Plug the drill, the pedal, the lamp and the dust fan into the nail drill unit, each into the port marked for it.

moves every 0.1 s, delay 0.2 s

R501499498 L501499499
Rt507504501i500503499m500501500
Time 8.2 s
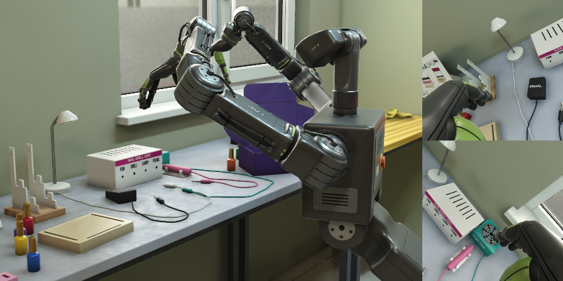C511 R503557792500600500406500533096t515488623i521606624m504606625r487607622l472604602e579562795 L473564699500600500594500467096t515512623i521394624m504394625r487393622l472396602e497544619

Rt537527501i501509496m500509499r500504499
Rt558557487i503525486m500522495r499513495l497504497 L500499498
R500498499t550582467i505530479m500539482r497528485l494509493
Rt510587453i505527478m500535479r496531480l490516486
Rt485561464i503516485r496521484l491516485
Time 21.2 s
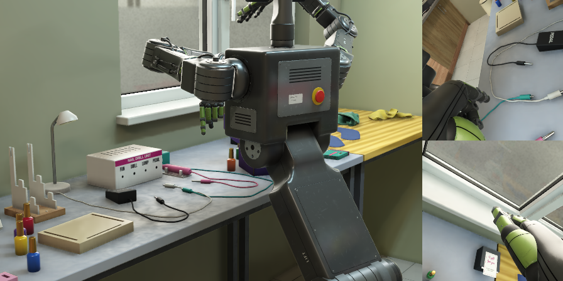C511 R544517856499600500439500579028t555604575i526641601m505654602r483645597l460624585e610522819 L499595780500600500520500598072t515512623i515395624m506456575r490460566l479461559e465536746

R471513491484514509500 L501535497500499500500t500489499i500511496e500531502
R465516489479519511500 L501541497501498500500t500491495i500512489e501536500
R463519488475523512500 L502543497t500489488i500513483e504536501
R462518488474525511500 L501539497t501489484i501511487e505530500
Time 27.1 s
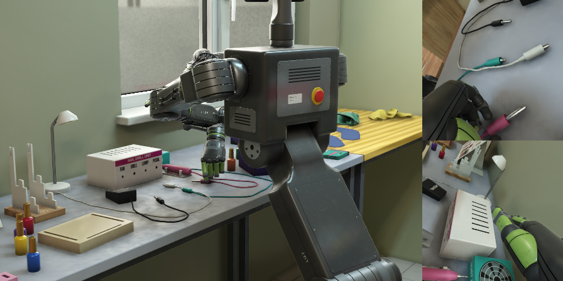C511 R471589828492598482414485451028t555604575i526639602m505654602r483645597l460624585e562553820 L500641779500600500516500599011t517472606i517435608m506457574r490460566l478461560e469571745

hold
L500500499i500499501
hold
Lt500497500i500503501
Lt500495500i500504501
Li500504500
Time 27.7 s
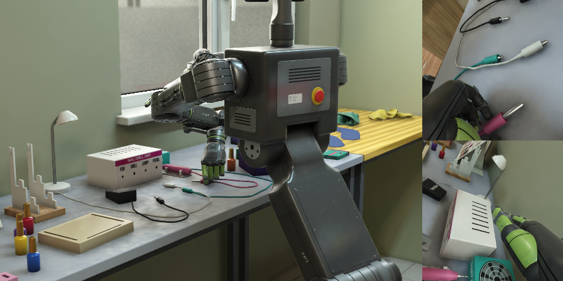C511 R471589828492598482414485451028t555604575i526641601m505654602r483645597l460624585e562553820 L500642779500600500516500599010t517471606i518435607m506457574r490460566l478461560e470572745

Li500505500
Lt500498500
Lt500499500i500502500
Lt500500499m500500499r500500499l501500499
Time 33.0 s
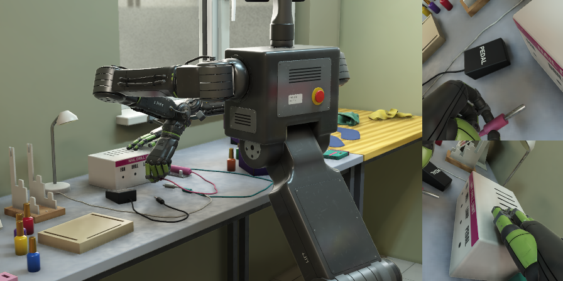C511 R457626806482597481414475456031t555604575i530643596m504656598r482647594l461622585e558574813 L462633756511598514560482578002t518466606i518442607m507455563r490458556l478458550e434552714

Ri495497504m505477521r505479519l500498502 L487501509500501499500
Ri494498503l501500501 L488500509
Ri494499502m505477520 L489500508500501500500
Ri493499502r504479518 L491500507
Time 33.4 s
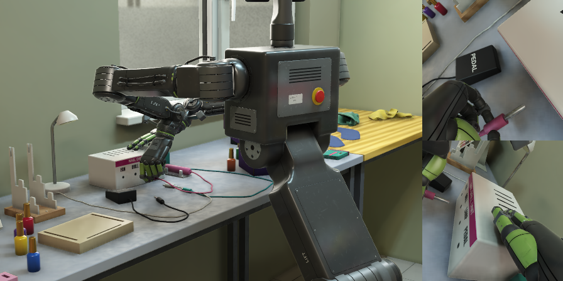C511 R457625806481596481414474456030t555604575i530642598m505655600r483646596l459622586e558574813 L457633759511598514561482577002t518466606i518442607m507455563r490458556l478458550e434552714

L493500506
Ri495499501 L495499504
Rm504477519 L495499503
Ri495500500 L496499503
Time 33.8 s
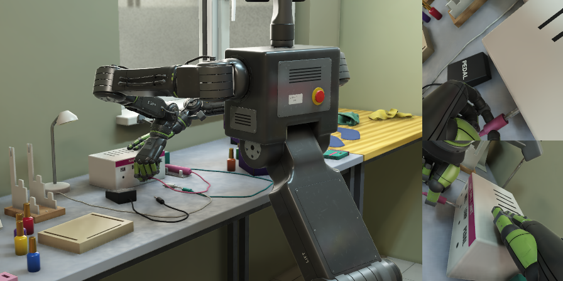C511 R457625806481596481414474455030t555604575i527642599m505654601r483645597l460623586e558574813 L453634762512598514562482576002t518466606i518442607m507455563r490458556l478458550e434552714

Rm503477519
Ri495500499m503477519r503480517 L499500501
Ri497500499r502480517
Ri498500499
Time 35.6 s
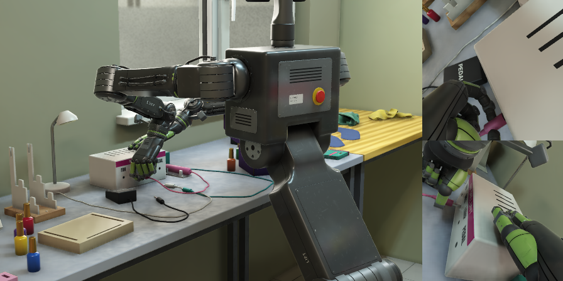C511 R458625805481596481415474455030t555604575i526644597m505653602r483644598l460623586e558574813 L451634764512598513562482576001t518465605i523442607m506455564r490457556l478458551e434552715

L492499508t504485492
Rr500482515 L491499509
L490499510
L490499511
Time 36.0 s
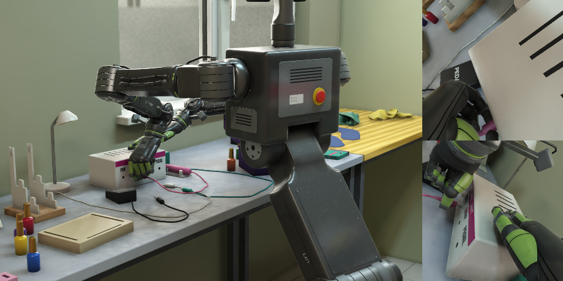C511 R458625805481596481415474455030t555604575i526643597m503653602r481644598l460623586e558574813 L448634765512598513562482576001t515464605i518442608m506454563r490457556l478458551e435552715

Rr502483515 L489499511
Rm504478519r503483515 L490499511
Rm505478519r504483515 L490499511
Rm506477519
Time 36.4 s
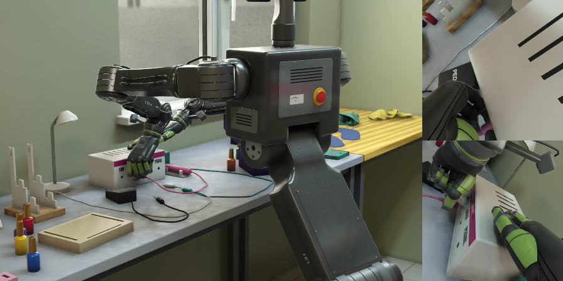C511 R458625805481596481414474455030t555604575i526643597m501653602r479644598l460623586e558574813 L447634766512598513562482577001t515464605i518441608m506454563r490457556l478458551e435553716

Rr505483515
Rm507477519r506483515
Rm508477519
Rr506484515
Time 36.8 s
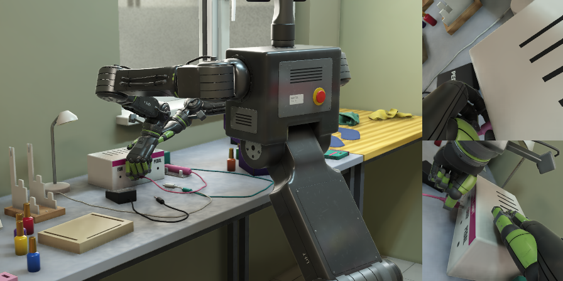C511 R458625806481596481414474456030t555604575i526643597m501654602r480644598l460623586e558574813 L446634767512598513562482577001t515464605i518441608m506454563r490457556l478458551e435553716

Rm508477519r507484515 L495499509
Rm508477519
Rm509476519 Lt505485492i504518489
R509523494r507483515 Lt505483490i504520487
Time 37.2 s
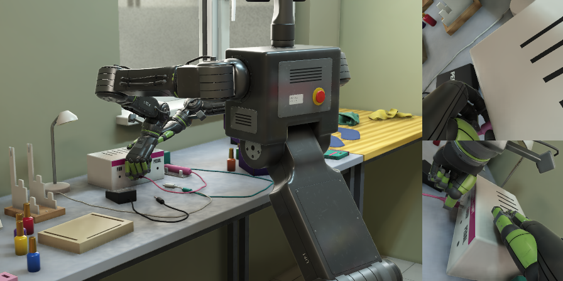C511 R457625806481596481413474457030t555604575i526643597m502654601r481645597l460623586e558574813 L446634767511598513562482577001t515463605i518441608m506454563r490457556l478458551e435553716

R510524493m509476520 Lt505482490
L496499508
R511525492m509475520 L496499509
R512525491r507482516 L495499509t506483490
R512526491m510474521 L495499509
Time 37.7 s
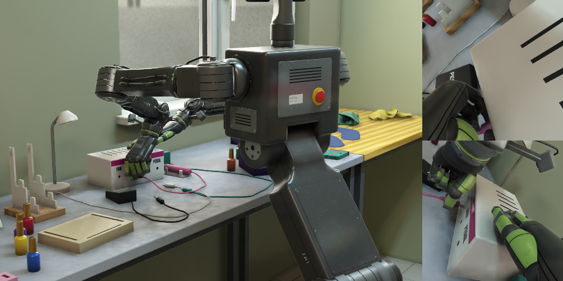C511 R458625806481596481413474458030t555604575i526644597m503655600r481646596l460623586e558574813 L445634767512598513562482577000t514463604i519441608m506454563r490457556l478458551e435553716

Rr508481517 L495499510
R512526491m511473522l500501499 L494499510
Rm511472523r509480518
Rl500499500
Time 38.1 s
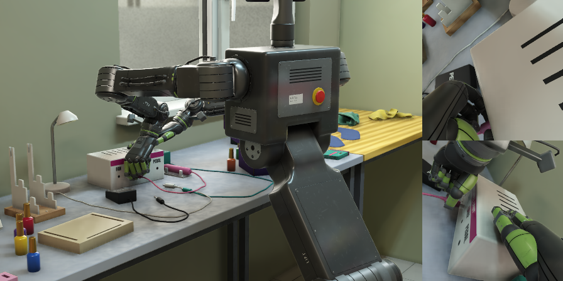C511 R458626806480596481413474459031t555604575i526644596m502655600r481646596l460623585e559574813 L445634767512598513562482577000t514462604i519441608m506454563r490457556l478458551e435553716

Rm511471523r509479518l500500499
Ri501499501m512470523r510479518l500499500
Rm512470524
Rr510478518l500500501
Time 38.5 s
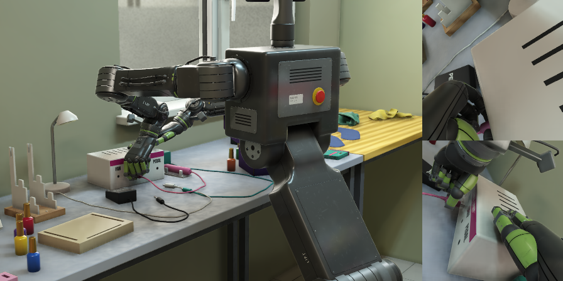C511 R458626806480596481413474459031t555604575i526644596m503655600r481646596l460623585e560574814 L445634768512598513562482577000t514462604i519441608m506454563r490457556l478458551e435553716

Rm512470523r510478518 L496499510
Rr510478518 L495499510
Rr510478518 L494499511
Rm513470523 L494499511
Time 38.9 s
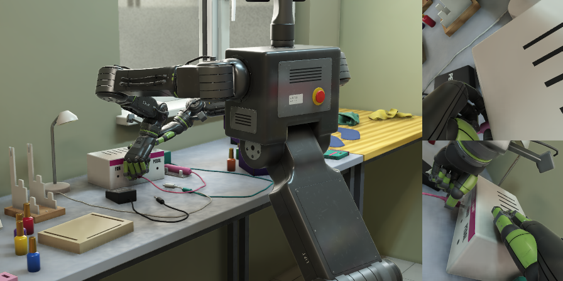C511 R458626806479596481412473460030t555604575i527643597m503655601r482645596l460623585e560575814 L444634768511598513562483577000t514462604i519440608m506454563r490457556l478458551e435553716

Rr510478518l500500499
Rr510478519
Rl500500499
Rm513469523r510478519
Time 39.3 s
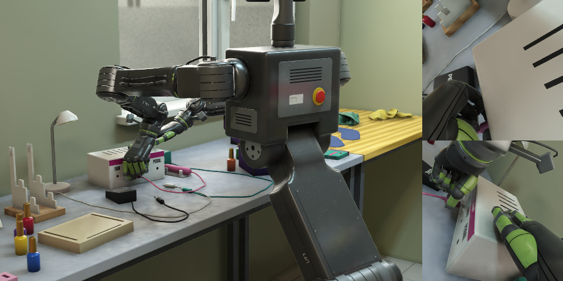C511 R458626807479596481412473460030t555604575i527643597m503654601r482645597l460623585e560575814 L444634768511598513562483577000t513462603i519440608m506454563r490457556l478458551e435553716

Rl500500501
Rm514470522 L496498510
Rr510478518 L495498511
L494499511
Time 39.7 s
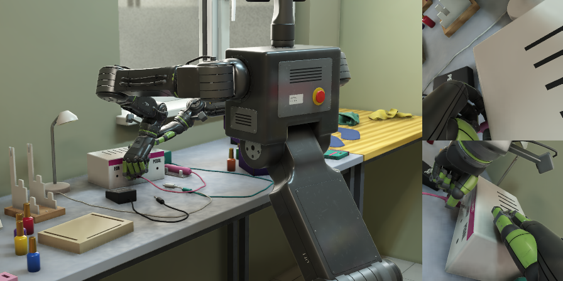C511 R458626807479596481412473460030t555604575i527643597m503654601r482645597l460623585e560575814 L444634768511598513562483577000t513462603i519440608m506454563r490457556l478458551e435553716

Rr510478518l500500499 L494499512
Rm514470522 L494498512
Rl500500499
hold
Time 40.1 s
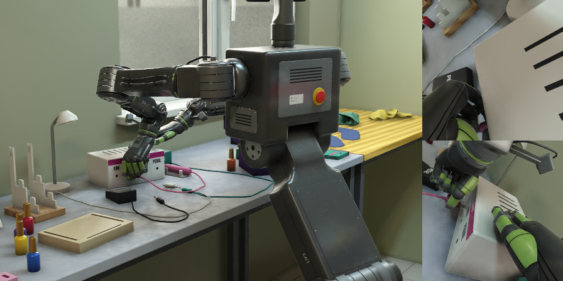C511 R458625807479596481412473461030t555604575i527643597m504654601r482645598l460623585e560575814 L443634769512598513562483577000t513461603i519440608m506454563r490457556l478458551e435553717

hold
hold
hold
Rr511478517
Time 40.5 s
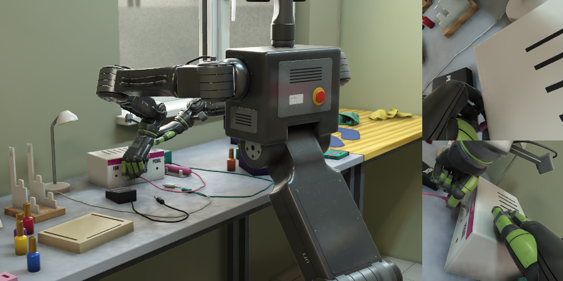C511 R458625807479596481412473461030t555604575i527643597m504654602r482645598l460623585e561575814 L443634769511598513562483577000t513461603i519440608m506454563r490457556l478458551e435553717

Rm515470522
hold
hold
R510527487
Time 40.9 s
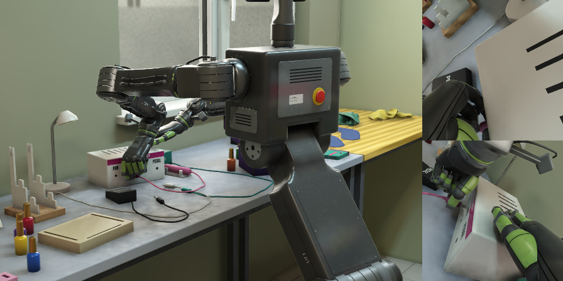C511 R458625807478596481412473461030t555604575i527643597m504653602r482644598l460623585e561575814 L443634769511598513562483577000t513461603i519440608m506454563r490457556l478458551e435553717

R509527488 L496499510
R509528488 L496499511
R510528488r509479517 L495498511
R510528488 L495498512
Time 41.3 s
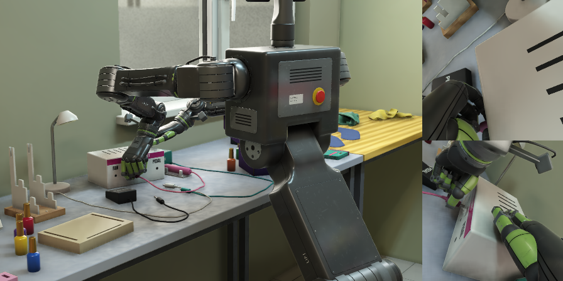C511 R458625808478596481412473461029t555604575i527643597m505653602r484644598l460623585e560575814 L443634769511598513562483577000t513461603i519440608m506454563r490457556l478458551e435553717

R509528489r508479517 L495499512
Rr508480517 L495499512
hold
Rm513470521r507480517
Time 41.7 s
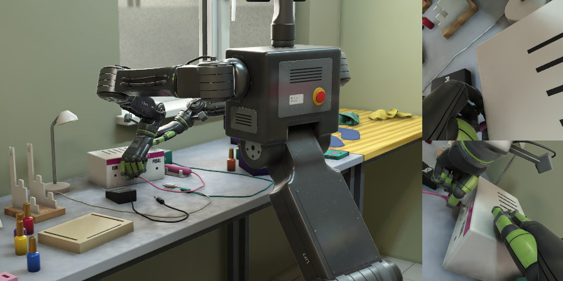C511 R458626808478596481412472461030t555604575i527643597m505653602r484644598l460623585e560575814 L442634769511598513561483577000t513461603i519440608m506454563r490457556l478458551e435553717

hold
L496498511
Rm512470522r506480517
hold
Lt507486493
R508524488 L497499509501502500500t506489495i503518489l500500499
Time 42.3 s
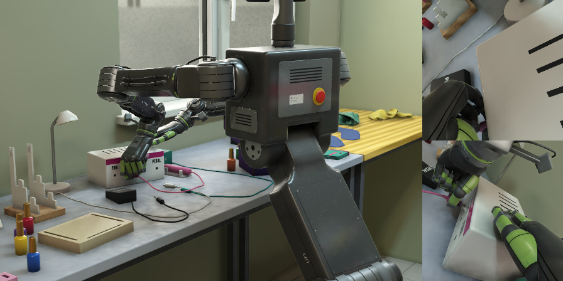C511 R458626809478596481412472461030t555604575i527643597m505653602r484645598l460623585e560575814 L442634770511598513562483577000t513461603i519440608m506454563r490457556l478458551e436553717

R507519489r506481517 L497498507501503500500t506492496i502516491
R505512491 L498498504500504500500t506494498i502514493
R503506494m512472520r505482515 L498498501500506500500t506495498i501513493
R501499496m510474518r505482514 L498498499501508500500i499512493
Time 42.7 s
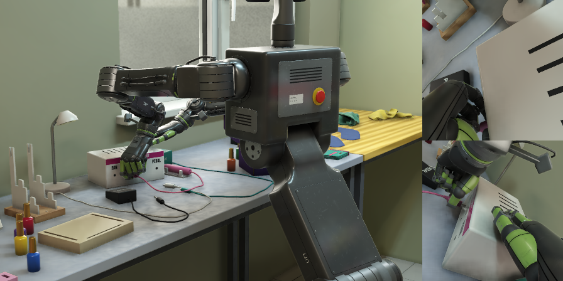C511 R458625809479596481412473461029t555604575i527643597m505652603r484643599l460623585e560574814 L442634770512598513563483576000t513461603i520440609m506454563r490457556l478458551e435553717

R499493498m508475516 L500498497500509500500t504495498i501511494
R496492492501497492500m508479513r503489508 L500498496500509500500i502510495
R492492483498503494500m505484509r501494504 L500498497500508500500i502509495
R488495476496506496500r500499500 L501498498500506500500
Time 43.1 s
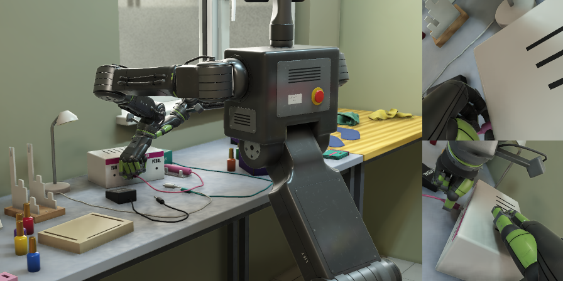C511 R456619810486597481412479457022t555604575i527643597m512637616r487630612l460623585e555569813 L441634769513598512572482568001t515464604i518441608m506454563r490457556l478458550e434551714

R484498472495507498500m502496502r499506496 L501499499500505500500
R482501472495507500500m502503499r496513490
R481502474495508500500m502512493r496513489 Lt500494498i501508496
R485502480496508500500m496516490r497510491
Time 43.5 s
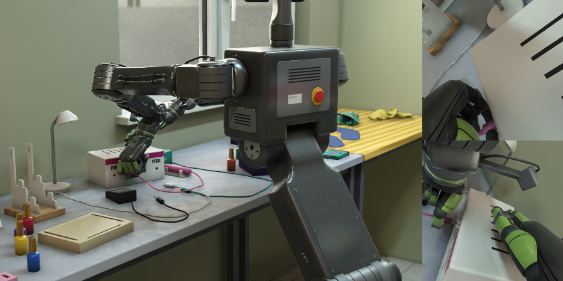C511 R451617803485596476408478468015t555604575i527643597m514625623r487627613l460623585e553568813 L441633768514598511577482561002t516465605i519441608m506454563r490457556l478458550e433551713

R489502486497506501500m496515489r498508492
R496503493i499500500m493514489r499505495 Lt501493497
R500505496499501500500m492512489
R501505499
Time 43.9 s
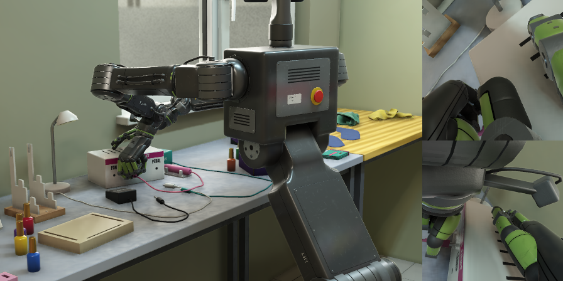C511 R444619794482594472405476479024t555604575i527643597m512641613r483642600l460623585e550569810 L441634768514598511577482561002t515465605i518441608m506454563r490457556l478458550e433551713

R501506499
R502506499
R503506499
R503506498
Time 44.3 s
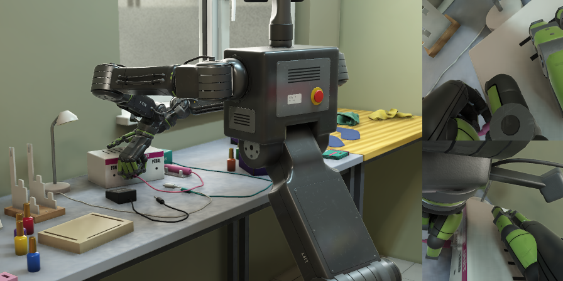C511 R443622793482594471405476480029t555604575i526643597m504653603r483645598l460623585e549571809 L441634768514598510577482561002t515465605i518441608m506454563r490457556l478458550e433551713

R504508496r500500499
R505510494l500501500
R506513493r500498503
R506515492r500496505l500498503
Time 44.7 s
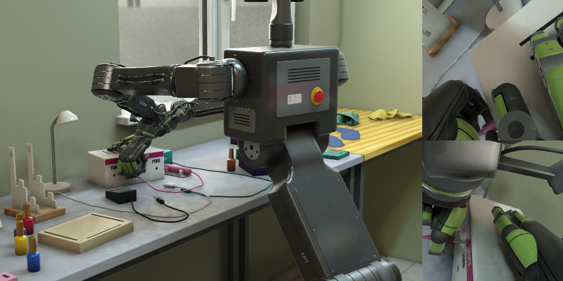C511 R444624792480594472405474481030t555604575i526643597m504654601r482647595l460624583e550572809 L441634768514598510577482561002t516465605i518441608m506454563r490457556l478458550e433551713

R507516491m501497503r500494507l501495506
R507518491m501495505r501495507l501494507
R508519490m502495506r501495507l502493508
R508518490m502496505l502492511
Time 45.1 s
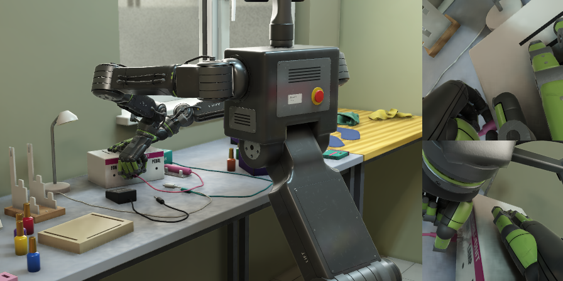C511 R444627791477593472406471482032t555604575i526643597m503657597r481650590l459628579e551574809 L441633768514598510577482561002t516465605i518441608m506454563r490457556l478458550e433551713

R508517491i501499501m503495507r502491512l503491512
Rm503494508r502490513l503490513
Rm504493508r503489513l503491512
Ri501499501m504492510r503489513l503490513
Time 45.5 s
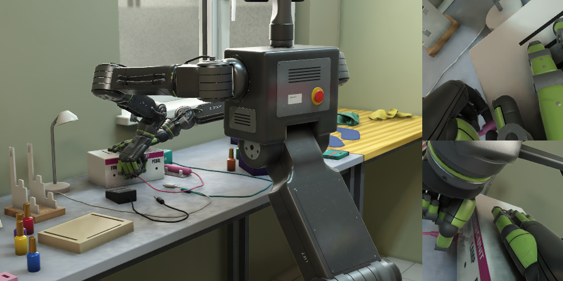C511 R444627791474593473407469483032t555604575i526644596m503658596r481651589l458628577e552576809 L441634768514598510577482561002t516465605i518441608m506454563r490457556l478458550e433551713

Rm504491510r503489513l504489513
Rr503488512 L501498499
Rm504490511r503488512l504489513
Rr503489511l504488513
Rm504490511r503487513l504487514
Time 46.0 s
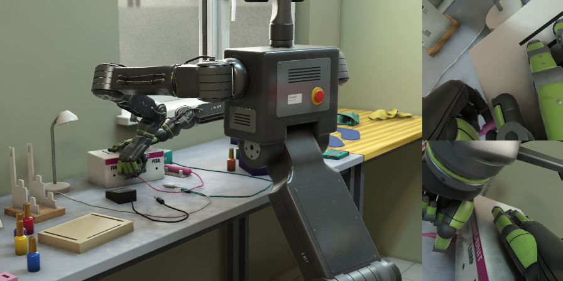C511 R444627791473592473407468483031t555604575i527643597m503656599r482649592l459627580e552575809 L441633768514598510577482561002t516465605i518441608m506454563r490457556l478458550e433551713

Rm504489512r503486514l504486515
Rm504489512r503485515
Rm504488512r503484515l504485515 Lt500490495i502511494m500501500l500500501
Rr503484516l504485515 L499499502t501485491i504516490
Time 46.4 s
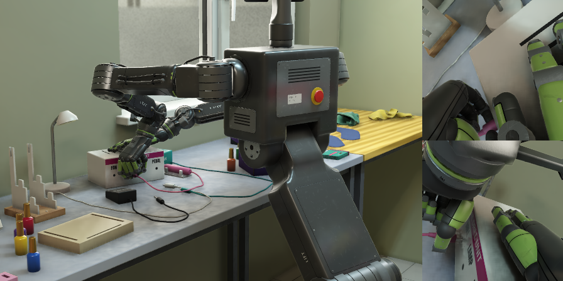C511 R443627791473592473407468483030t555604575i527643597m504655600r482648593l459626581e552575809 L441633768514598510577482561002t516465605i518441608m506454563r490457556l478458550e433550713

Rm504488512r503483516l505484515 L498499504t501484491
Rr503483516l505483515 L498499505i504517490
Rl505483515 L497498506
Rm505489511 L496498507
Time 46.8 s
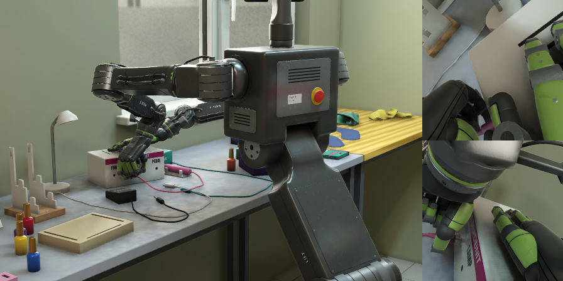C511 R443626791473592473407468483029t555604575i527643597m504653602r482646595l459624584e552575809 L441634768514598510577483561000t513463604i518441608m507455563r490457556l478458551e434551714

Rm505490510r504484515 L496498508
Rr504484516l505484515 L496497509
L495497509t507486494i504517489
Rr504486514l506484515
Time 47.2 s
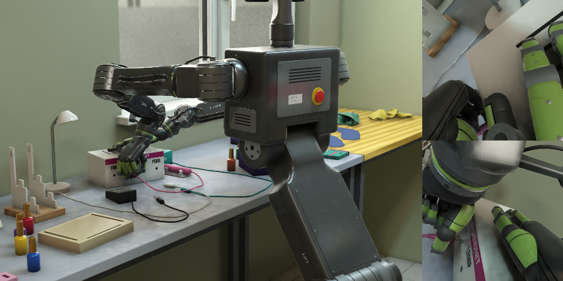C511 R443626791473593474407468483029t555604575i527643597m504653603r482646596l459623584e552575809 L441634769515598510577483562000t512463604i518441609m507455563r490457556l478458551e434551714

Rr504485514l506483515
Rm505491509
Rr504485515
R511523490 Lt507483491i505520486
R510524491r504484515 Lt507482490i505521485
R509525491m505491508r504486514
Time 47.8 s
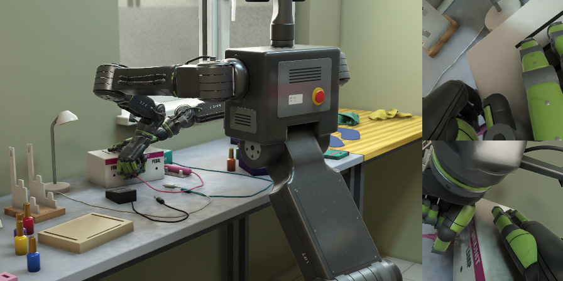C511 R443626791473593474407468483029t555604575i527643597m504653603r482646596l460623585e552575809 L441634769515598510577483562000t513463604i518441609m507455563r490457556l478458551e434551714

R508525491 L495497509t507482490
R508526491 L494498510
R507526492m503492508r502486513 L494498511
R507526492 L494497511
